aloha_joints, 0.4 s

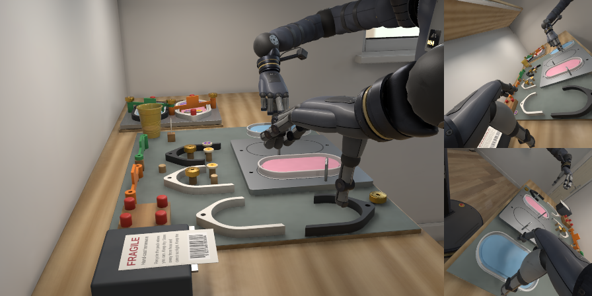R joints 64 68 -77 110 108 -60 -59, 424 -230 41, -1 0 -100, 0 100 0, 96, tips 15 -12 123, 23 102 125, 7 106 125, -10 40 66, -22 39 60. L joints 39 76 -38 87 135 -62 -71, 519 369 150, 19 -36 -91, -43 81 -41, 96, tips 15 12 123, 21 -106 124, 4 -106 125, -13 -107 122, -28 -104 102. Torso joints 640. Base. Camera 682 869 360, -8 -94 -33, -99 10 -3
[0.680, 1.327, -0.655, 1.522, 2.355, -1.081, -1.233, 1.00, 0.015, 0.012, 0.123, 0.021, -0.106, 0.124, 0.004, -0.106, 0.125, -0.013, -0.107, 0.122, -0.028, -0.104, 0.102, 1.109, 1.188, -1.344, 1.920, 1.892, -1.050, -1.029, 1.00, 0.015, -0.012, 0.123, 0.023, 0.102, 0.125, 0.007, 0.106, 0.125, -0.010, 0.040, 0.066, -0.022, 0.039, 0.060, 0.640, 0.000, 0.000, 0.000]

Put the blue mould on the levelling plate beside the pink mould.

[0.680, 1.327, -0.655, 1.522, 2.355, -1.081, -1.233, 1.00, 0.015, 0.012, 0.123, 0.021, -0.106, 0.124, 0.004, -0.106, 0.125, -0.013, -0.107, 0.122, -0.028, -0.104, 0.102, 1.090, 1.182, -1.350, 1.910, 1.882, -1.033, -1.043, 1.00, 0.016, -0.013, 0.123, 0.024, 0.106, 0.124, 0.006, 0.106, 0.125, -0.010, 0.040, 0.065, -0.021, 0.039, 0.060, 0.640, 0.000, 0.000, 0.000]
